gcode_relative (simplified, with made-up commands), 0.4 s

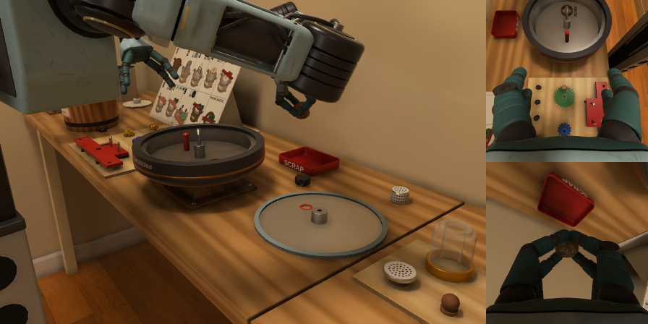R 577 -90 959, 45 12 -88, -41 91 -8, 0, tips 21 -3 127, 19 9 129, -19 14 130, -19 -14 131. L 371 242 1007, -8 -66 -74, -99 12 0, 112, tips 19 66 131, 19 -66 131, -19 -66 131, -19 66 131. Base. Camera -185 -729 1202, 62 69 -36, 74 -67 -2

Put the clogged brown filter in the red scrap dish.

T1 G91 G1 X20.3 Y-2.3 Z-61.0 A5.7 B-0.1 C-10.5 S0.0
T2 G91 G1 X-0.2 Y0.0 Z0.5
